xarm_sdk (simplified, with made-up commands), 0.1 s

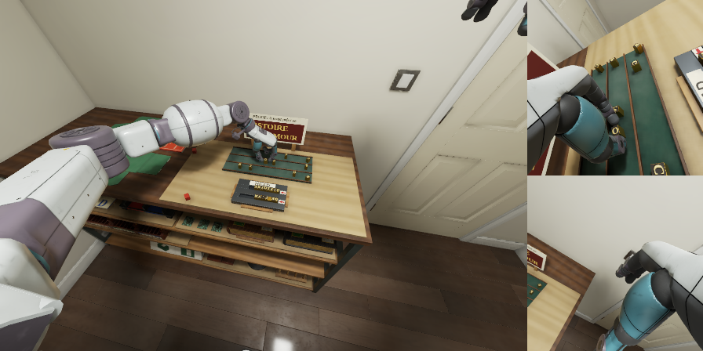R 630 -289 583, 0 0 -100, 100 0 0, 119, tips 21 -14 152, 30 130 154, 6 130 155. L 784 136 47, 0 -1 -100, -25 97 -1, 9, tips 21 -37 153, 23 -79 155, 9 -54 93. Base. Head 12 47. Camera 153 16 626, 66 14 -74, 20 -98 0
right.set_servo_cartesian([630.3, -289.3, 583.2, 180.0, -0.1, 90.1])
right.set_gripper_position(850)
right.move_thumb(21.3, -13.6, 151.9)
right.move_index(30.0, 129.6, 153.6)
right.move_middle(5.7, 130.3, 154.5)
left.set_servo_cartesian([783.6, 135.7, 47.0, -179.7, -0.2, -165.3])
left.set_gripper_position(65)
left.move_thumb(21.4, -37.2, 152.9)
left.move_index(23.3, -79.1, 154.6)
left.move_middle(8.9, -54.4, 92.9)
base.move(0.0, 0.0, 0.0)
head.move(11.7, 47.3)

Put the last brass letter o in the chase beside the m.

right.set_servo_cartesian([630.3, -289.0, 583.0, 180.0, -0.1, 90.1])
left.set_servo_cartesian([783.5, 135.9, 47.0, -179.7, -0.2, -165.3])
left.set_gripper_position(69)
left.move_thumb(21.5, -36.9, 152.9)
left.move_index(23.3, -80.1, 154.6)
left.move_middle(8.9, -54.3, 93.0)
base.move(0.1, 0.0, 0.0)
